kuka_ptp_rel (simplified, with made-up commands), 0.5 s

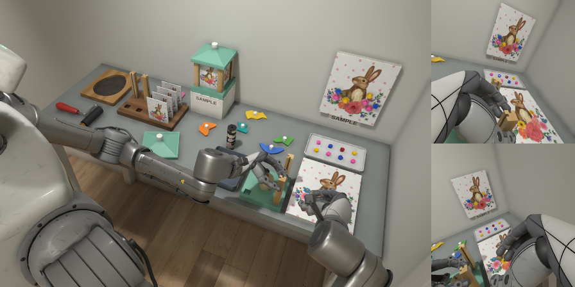R joints 6 39 19 112 -117 70 -139, 571 -328 209, 26 70 -67, 94 -34 0, 30, tips 15 27 134, 25 74 135, 6 74 135, -11 74 131. L joints 42 8 -66 92 -13 -63 132, 630 -206 126, 30 -76 -57, -93 -37 0, 30, tips 15 -27 134, 26 -73 136, 7 -74 136, -11 -45 64. Torso joints 798. Base. Camera 38 -484 892, 52 48 -71, 69 -72 3

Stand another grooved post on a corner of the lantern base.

L: PTP_REL {A1 0.66, A2 -0.06, A3 0.80, A4 1.53, A5 1.11, A6 -1.67, A7 -1.16}
L: GRIP(30.0)
L: SET_thumb({thumb_x 0.4, thumb_y -1.0, thumb_z 0.1})
L: SET_middle({middle_x 0.0, middle_y 0.8, middle_z -1.1})
L: SET_ring({ring_x 0.1, ring_y 0.8, ring_z 5.0})
